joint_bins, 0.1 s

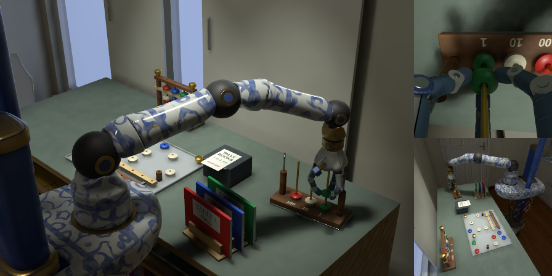R joints 15 73 -29 42 30 70 -104, 642 -272 86, 0 0 -100, 37 93 1, 28, tips 0 -22 146, 19 12 146, -18 10 146. Torso joints 571. Base. Camera -578 -989 1029, 62 61 -49, 70 -72 -1

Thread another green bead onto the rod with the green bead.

128 128 128 128 128 128 128 51 128 126 128 130 129 129 127 129 128 128 128 128 128
